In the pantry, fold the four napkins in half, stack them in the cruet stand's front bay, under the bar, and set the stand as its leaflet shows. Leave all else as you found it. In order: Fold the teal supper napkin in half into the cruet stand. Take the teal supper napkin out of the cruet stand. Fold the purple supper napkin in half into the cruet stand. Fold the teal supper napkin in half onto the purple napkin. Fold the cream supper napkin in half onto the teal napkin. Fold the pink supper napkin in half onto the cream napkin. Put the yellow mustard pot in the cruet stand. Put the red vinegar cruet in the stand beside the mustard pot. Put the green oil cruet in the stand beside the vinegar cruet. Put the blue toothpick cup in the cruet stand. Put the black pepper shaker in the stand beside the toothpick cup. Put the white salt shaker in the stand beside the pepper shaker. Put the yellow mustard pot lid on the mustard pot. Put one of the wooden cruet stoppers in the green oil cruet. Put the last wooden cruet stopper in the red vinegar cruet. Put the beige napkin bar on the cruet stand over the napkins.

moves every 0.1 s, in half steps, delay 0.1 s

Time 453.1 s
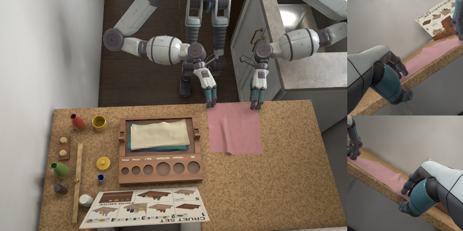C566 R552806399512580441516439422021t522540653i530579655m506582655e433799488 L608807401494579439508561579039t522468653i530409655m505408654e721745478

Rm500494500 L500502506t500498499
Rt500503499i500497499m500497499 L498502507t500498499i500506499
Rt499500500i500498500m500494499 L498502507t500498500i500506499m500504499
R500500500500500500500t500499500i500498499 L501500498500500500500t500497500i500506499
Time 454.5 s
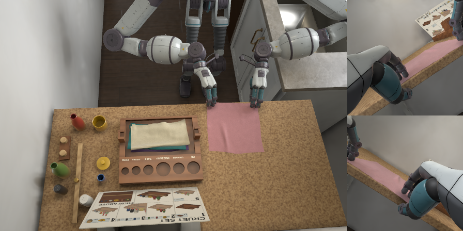C566 R552805400512579440516439422030t521532653i530583655m506581653e433799487 L608806402494579439508561579039t522471653i530411655m506411654e722745479

R498504492m500502501 L501504496
R500506494 L501504496
R501506496 L499504496
R500504498
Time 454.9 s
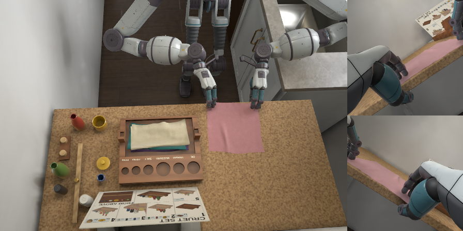C566 R551806398512580440516439422032t521532653i530584655m506584654e433799487 L608807401494579439508561579046t522475654i530409654m506409654e722745479

L500502500
hold
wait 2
R500502500 L500504500
R500506500 L500506500
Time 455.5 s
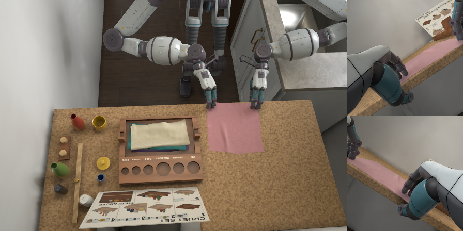C566 R551806398511579440516439422032t521532653i530584655m506584654e433799488 L608807401494579439508561579046t522475654i530409654m506409654e721745478

R500508500 L500510500
R502510500
hold
R501506498 L501506496m500503500
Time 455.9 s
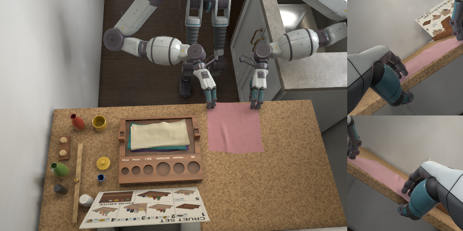C566 R551807398511579440516439422033t521532653i529584655m506585654e433799488 L608808401494579439508562578047t522475654i530408654m506407654e721746479

R500506500 L500506500
L500506502
R500506502m500498500 L500506508i500501500
R501506504i501500499 L501506510m500504500
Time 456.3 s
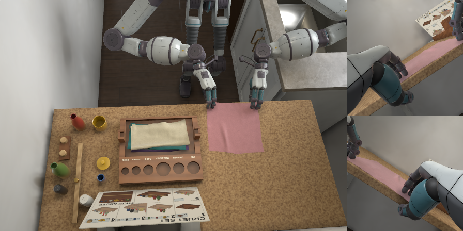C566 R551807398511579440516439423033t521532653i529585655m506586655e433800488 L608808402494579438508562578048t522476654i530408655m506406655e721746479

R501506506m500497500 L500506515i500502500m500506499
R500506508i501499499m500496500 L500506515m500507499
R500504508i500499500m500494499 L500506515m500508499
R501504506 L500506515i500504500m500509498
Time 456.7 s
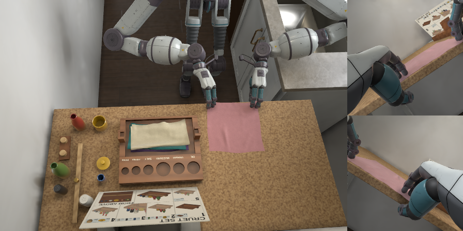C566 R551807400511579440516439423035t521532653i531585654m505589656e432800489 L608808404494579438508562578049t522476654i530407655m505405656e722747480

R501504506m501492498 L500506515
R501506506m501491497 L501506512m501510498
Ri499499500 L500506508i500505499m501511497
Rm501490496
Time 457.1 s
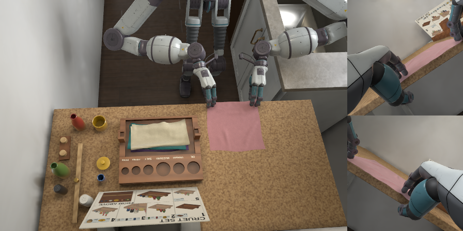C566 R551807400511579440516439423034t521532653i530585654m506588656e432800490 L608808406494578438508562578049t522476654i530408655m506406656e722747481

R500506502m500490496 Lm501511497
Rm500489496 Lm501511497
hold
Li501504500m501512497
Ri500499501m501489497
Lm500512497
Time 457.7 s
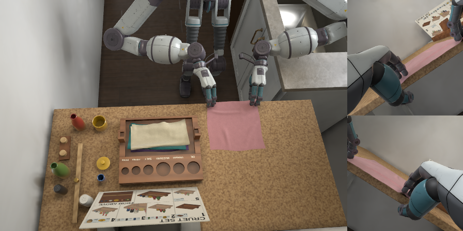C566 R551807401512579440516439423033t521532653i529584655m506586655e432800490 L608807406494578438508562578047t522476654i531409655m506408655e722747481

Ri501499500m500488497 Li500504499
R500506500t500503500i501496499m500497499 Lt500496500i499502500m500504499
R500504500t500505500i500493499m500500499 L500504502t500493500i499501500m500501500
R500502498 L500502500t500490500
R500498498t500504500i500499500 L501498498t500489500m500501500
